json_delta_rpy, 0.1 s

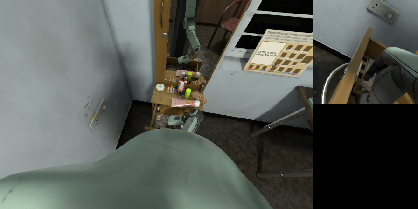R 455 -13 63, -12 3 -99, 5 100 2, 21, tips 19 29 149, 20 84 150, 8 52 90, -14 49 79. Base. Camera 96 17 1005, 50 13 -86, 25 -97 0

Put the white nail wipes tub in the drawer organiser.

{"arm": {"position": {"x": 9.1, "y": 4.6, "z": 11.9}, "rotation": {"roll": 0.3, "pitch": 0.2, "yaw": -6.6}, "grip": 0.30, "thumb": {"thumb_x": 0.0, "thumb_y": -2.9, "thumb_z": 0.0}, "index": {"index_x": -0.3, "index_y": 4.2, "index_z": 0.0}}}
